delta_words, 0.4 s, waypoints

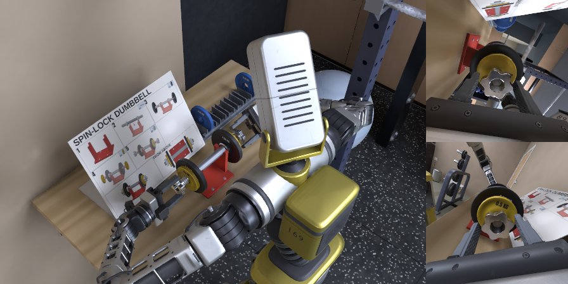R 92 1133 1040, -68 0 -73, -55 -67 50, 66. L -108 1133 825, 68 -1 74, -12 -99 10, 66. Base. Camera 1228, 0 75 67, 100 0 0

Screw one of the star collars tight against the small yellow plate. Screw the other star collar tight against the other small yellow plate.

R right 0 tipaway 7 tipleft 8 close 40 L right 0 tipnear 7 cw 1 tipright 7 close 40 B500500500
